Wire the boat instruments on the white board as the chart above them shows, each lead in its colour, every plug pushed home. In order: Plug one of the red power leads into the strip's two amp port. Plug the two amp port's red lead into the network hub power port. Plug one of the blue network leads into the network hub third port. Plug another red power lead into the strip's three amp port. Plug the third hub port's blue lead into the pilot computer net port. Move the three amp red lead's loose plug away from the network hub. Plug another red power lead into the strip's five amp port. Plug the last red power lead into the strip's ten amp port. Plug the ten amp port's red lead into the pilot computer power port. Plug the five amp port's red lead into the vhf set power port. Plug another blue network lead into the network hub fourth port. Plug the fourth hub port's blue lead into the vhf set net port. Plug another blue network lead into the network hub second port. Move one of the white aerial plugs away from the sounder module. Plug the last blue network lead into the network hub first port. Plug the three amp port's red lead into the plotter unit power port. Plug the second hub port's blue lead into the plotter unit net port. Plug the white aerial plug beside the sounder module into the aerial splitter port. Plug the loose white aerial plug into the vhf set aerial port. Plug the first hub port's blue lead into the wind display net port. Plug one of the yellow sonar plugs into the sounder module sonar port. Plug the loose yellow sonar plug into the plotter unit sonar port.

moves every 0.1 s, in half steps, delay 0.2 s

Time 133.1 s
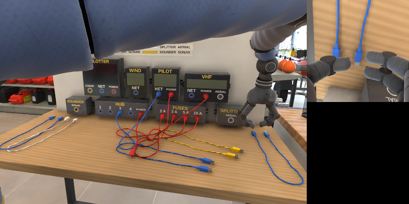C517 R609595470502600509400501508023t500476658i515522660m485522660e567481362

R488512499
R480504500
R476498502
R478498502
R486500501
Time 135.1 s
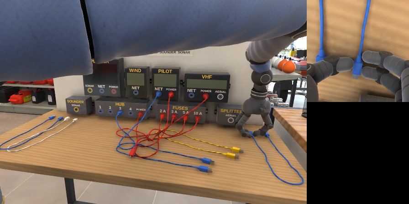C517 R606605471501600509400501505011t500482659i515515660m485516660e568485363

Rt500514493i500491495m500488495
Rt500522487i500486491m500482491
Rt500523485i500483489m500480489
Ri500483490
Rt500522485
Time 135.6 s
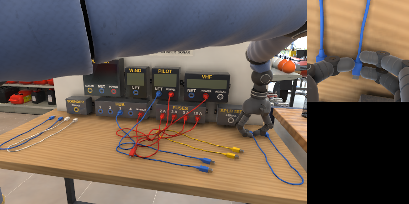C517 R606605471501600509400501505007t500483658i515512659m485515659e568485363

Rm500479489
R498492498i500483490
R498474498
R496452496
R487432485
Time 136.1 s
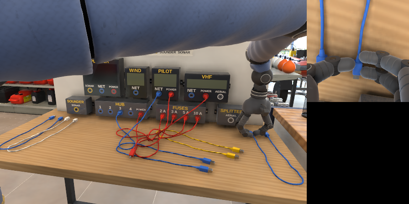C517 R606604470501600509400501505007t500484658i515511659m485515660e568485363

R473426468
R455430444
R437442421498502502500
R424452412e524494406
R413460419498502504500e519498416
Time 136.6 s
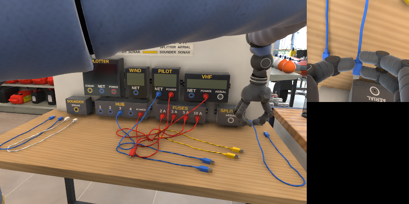C517 R599588462502600510400501505007t500484658i515511659m485515660e571479352

R396462439498502504500e512500437
R386462462498502504500e507500463
R379464489498502504500e500492496
R376468509e494484521
R375470519498502504500e489480539
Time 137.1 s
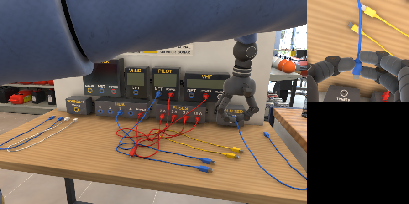C517 R574577447501599511400500507007t500484658i515511659m485515660e575478331

R376476523498504504500e488478545
R376480523e482462550
R374486523500502504500e479462554
R374490523500502504500e479474558
R376496523500504504500e479484562
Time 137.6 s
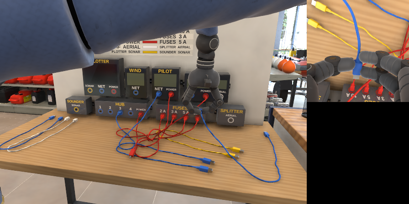C517 R542572452500599511400498510007t500484658i515511659m485515660e573471339

R376498525e476488568
R374498525500502504500e472488571
R374500523500502504500e470488571
R376500523e466490575
R376504523500502504500e463492578
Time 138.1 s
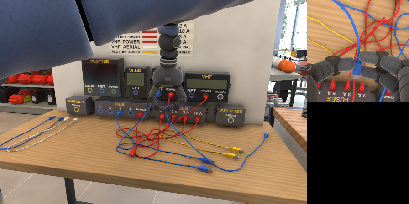C517 R509571459498599511401497513007t500484658i515511659m485515660e566464357

R378510527e459498582
R387516542502502504500e451502587
R401522561
R421526583502502502500
R443528599502502502500
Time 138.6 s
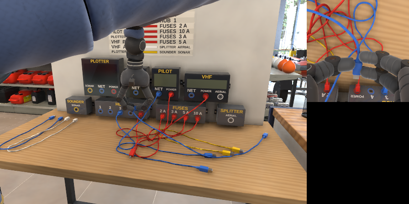C517 R478575469496599512401495514006t500484658i515511659m485515660e554461380

R460542598502502502500e449530577
R474556587502502502500e454534566
R488558573e470550551
R501550562e485560535
R510542547e488544525
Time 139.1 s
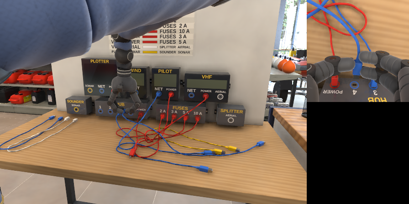C517 R466587493495599512401494516006t500484658i515511659m485515660e538466403

R509530535
R506512520
R503502506502502500500
hold
hold
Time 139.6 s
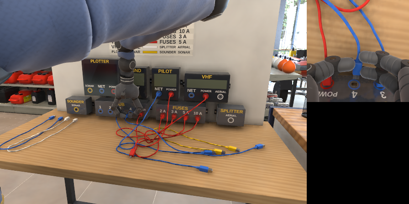C517 R467595503495599512402493516006t500484658i515511659m485515660e534474410

hold
hold
R498498500
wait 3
R501498510
R504500522502500502500
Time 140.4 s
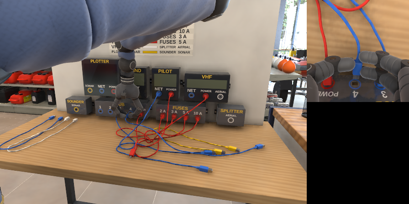C517 R468595503495599513402493517006t500484658i515511659m485515660e534475410

R504500526
R504498520
R499496512
R501500508t500523484i500483490
hold
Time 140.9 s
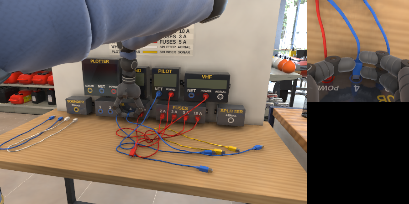C517 R469595508495599514402492517006t500484658i515511659m485515660e533476411

hold
R503502508
R503502510
hold
hold
R503502516
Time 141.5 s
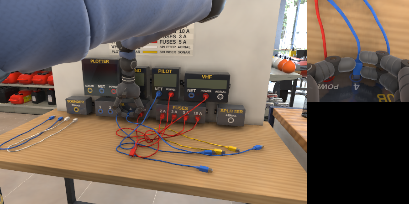C517 R469595508495599514402493518006t500484659i515511659m485515660e532476412

R506500520
R506500526
R506502524t500523483i500481489m500477487
R506504520
R506504518
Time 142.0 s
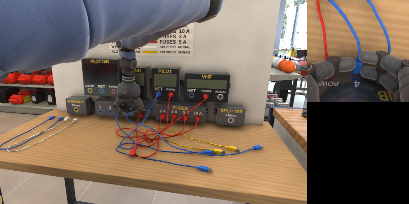C517 R469595510496599513402494519006t500484659i515511659m485516661e531476413

hold
R503504516
hold
hold
R504502518
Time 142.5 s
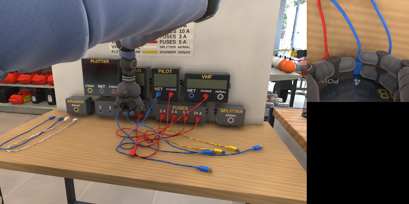C517 R469595511497599513402494518006t500484659i515511659m485515661e530476414

R506502522
R506502524
R506502526
hold
hold
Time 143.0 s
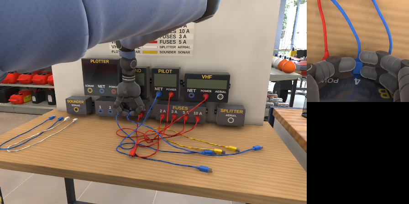C517 R469595511497599513402495518006t500485659i515511659m485515661e529476415

hold
R503502512t500523484i500481489
R500502500501496506500t500517489i500488493m500484491
R500502498t500504496i500500498m500495496
R500498498t500496500i500507500m500503498e509498491
R497482494t500495500i500508500m500504498e513494487
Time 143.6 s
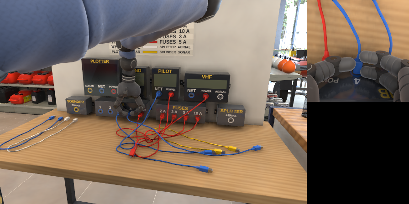C517 R469595511497599513402494517006t500484659i515511660m485515661e530476414

R497460486t500494500i500508501e515484483
R500434476500502504500i500504501
R507412467500506502500t500499500i500501501
R525400464500510500500
R543398462498514498500i500499500e528450453
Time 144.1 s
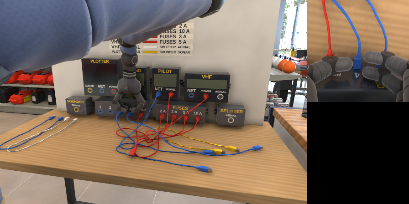C517 R470588509495599513402493517018t500479659i515520660m485519660e533471410

R563408460498516498500
R578420455498518498500
R594442450496518498500
R602462445496520498500e546482430
R606480445498522498500e540468426
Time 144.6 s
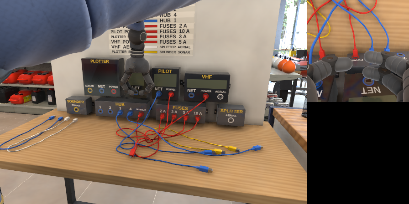C517 R483564498497599514405493529018t500479659i515519660m485519660e542459395

R607488442498522496500e540478426
R607492442498522496500e542500430
R607498442498524498500e544516432
R607498442498524498500e540518434
R607498442496524498500e534512435
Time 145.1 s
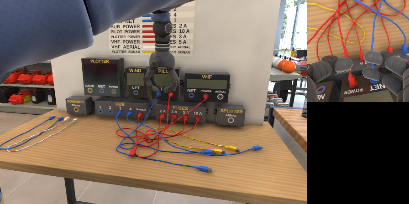C517 R512558484501599513412495547018t500479659i515519660m485519660e554455375

R607502442496524496500e525494438
R606508445498524496500e523498440
R604516445498524496500e527516443
R604528445498524498500e529532445
R602540447498522498500e526536454
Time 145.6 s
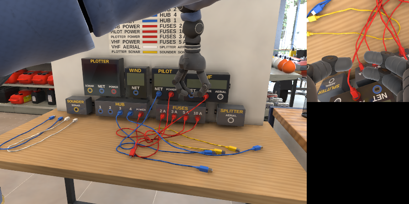C517 R541560468504599510425497566018t500479659i515519660m485519660e563456356

R600548447498522496500e524542458
R596550449498520496500e523542460
R594552450498518498500
R590552452498516498500
R586550452498516498500
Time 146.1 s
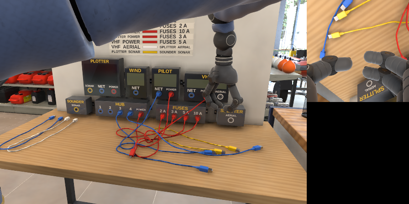C517 R569571454507600507440499580018t500479659i515519660m485519660e571465342

R575546459500512498500
R563538464500510498500
R548530472
R534522479500504498500
R517510488
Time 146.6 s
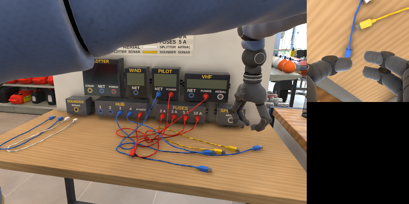C517 R591585442508600504450500587018t500479659i515519660m485519660e575475333

hold
R498496498
hold
hold
hold
R496520498500502500500t500497500i500503500m500503501
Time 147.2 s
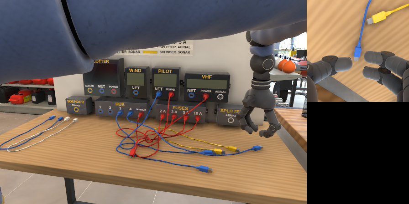C517 R596588439509600504452501588018t500479659i515519660m485519660e575477331

R496542496
R498556496500502500500e501520512
R498556498m500501500e501524514
R496544498e503532510
R496530498e504532502
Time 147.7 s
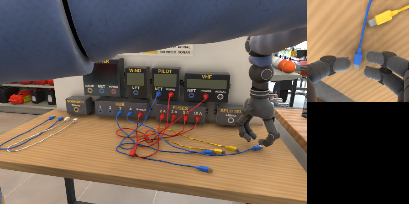C517 R596598439508600503453501588023t500476659i515522660m485522660e575479332

R498512498
hold
hold
hold
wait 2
R496498496t500506500i500495500m500495500
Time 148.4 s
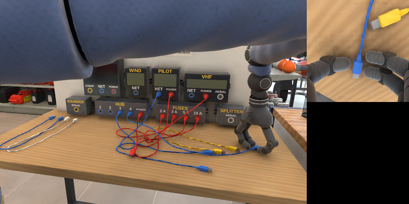C517 R596604439508600504453501588023t500476659i515522660m485522660e576484333

R494500497
Ri500495500m500495500
Rt500504500i500495500m500495500
Ri500495500m500495500
Rt500498500i500495500m500499500
Ri500498499m500501499
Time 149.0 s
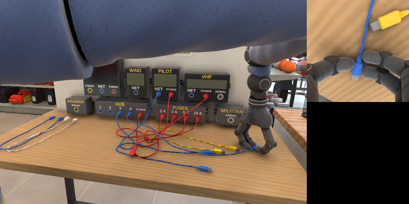C517 R595605439508600504453501588011t500482659i515516660m485516661e576484333

Rt500509495i500493496m500492496
Rt500519489i500487492m500485492
Rt500524484i500482489m500480489
Rm500480489
hold
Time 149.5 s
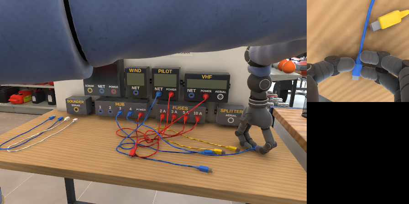C517 R595605439508600504453501588007t500484658i515512659m485515660e576484333

Rt500522485i500483490
Rm500479489
hold
hold
hold
R496494498
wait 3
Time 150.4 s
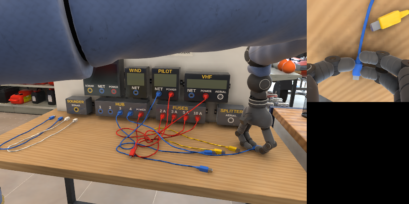C517 R595604439508600504453501588007t500484658i515511659m485515660e576484333

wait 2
R498478498
R498456498
R498432498500496500500
R496418498500490498500e497474492
R494400501500482498500
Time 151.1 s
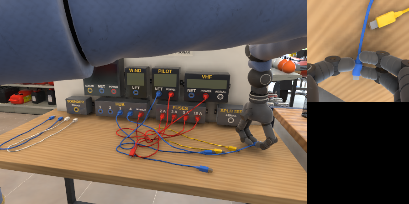C517 R595599439508600504453501588007t500484658i515511659m485515660e576483332

R490390503500476498500
R475390514500472500500
R456398526500468500500e490460521
R433418540498466498500e485456537
R416438552498464498500e482458550
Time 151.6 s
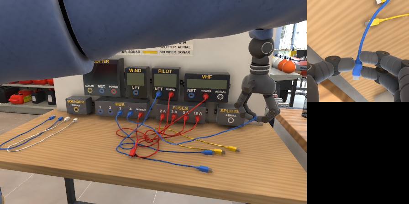C517 R592573441508599507436500577007t500484658i515511659m485515660e576476328

R405460559500462498500e477448556
R403472561500462500500e477452554
R401478559500464500500e477466558
R401484559502464500500e477478562
R401488561502466500500e476482564
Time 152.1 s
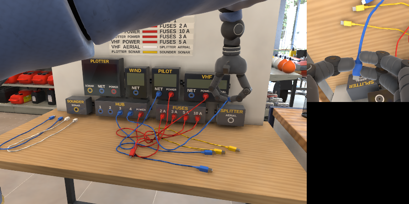C517 R569560456507599509414502551007t500484658i515511659m485515660e570462339

R401494563502468500500e474484567
R409504564502472500500e472492571
R423514565502476502500e472498571
R449524565502482502500
R477530560502486500500
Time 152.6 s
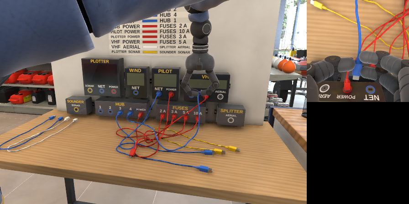C517 R545560473505599511403503524007t500484658i515511659m485515660e563456357

R496530549
R505524534
R504510518
R500500504
hold
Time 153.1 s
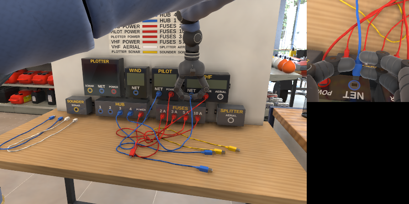C517 R541568487504599512401502516007t500484658i515511659m485515660e557458371

R498496498500500500500
hold
hold
hold
R501498508500500502500
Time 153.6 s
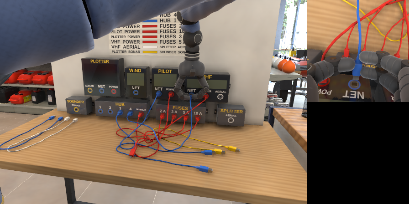C517 R541568487504599512401502516007t500484658i515511659m485515660e557458372

R504500520
R504500524
R502500522
R501496512500498500500
hold
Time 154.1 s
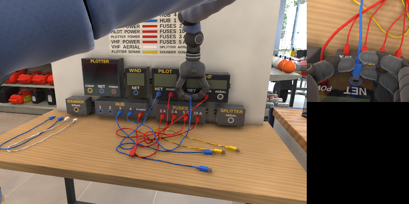C517 R542569491503599512401501516007t500484658i515511659m485515660e556459375

Rt500523484
hold
R498496500
R499496506
R501496514
R502496518e489500517
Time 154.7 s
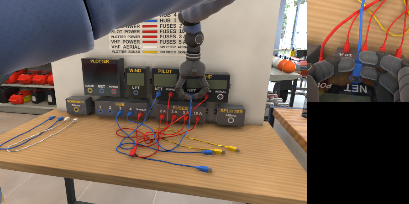C517 R542569493502599511401501515006t500484659i515511658m485515660e555459376

R502496520
R502498520
R502498518
hold
hold
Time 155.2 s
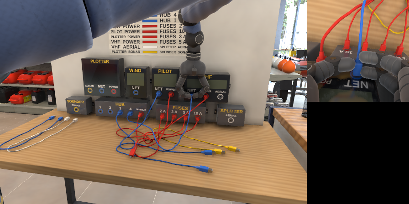C517 R543569495502599511401500515006t500484659i515511658m485515660e553459379

R501498506
R498498498t500517489i500489495m500484492
R498498496t500505496i500500499m500495497
R498494498t500497500i500507502m500503500
R495478494t500496500i500509502m500504500
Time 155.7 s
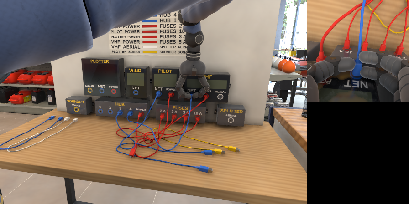C517 R543569495502599512401501515007t500484659i515511658m485515660e554459379

R493460485500502500500t500496500i500509503m500504500
R491450461500510500500t500497500i500504501
R492454436500520500500t500499500m500501500e522486452
R492468412500534500500i500499500m500499500e530494435
R491488394498548500500e536508429
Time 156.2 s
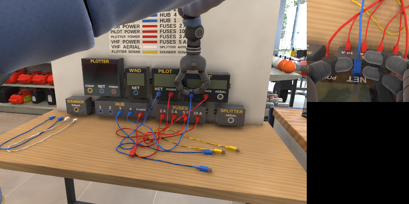C517 R542561489503599512402501520018t500479658i515520660m485520660e556457374

R490508386496558502500e540524426
R492518386496566502500e536522429
R492532386496572502500e524506436
R492538388496576502500e523510438
R492542390496578502500e525528442
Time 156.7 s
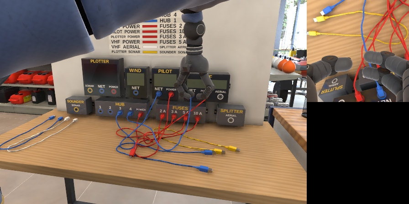C517 R541562461508599509424500564017t500479659i515519660m485519660e565458354

R492548392496578502500e527540443
R492550392496576500500e527544441
R493548394498572502500e523546440
R493546398498564502500
R492544404498556502500
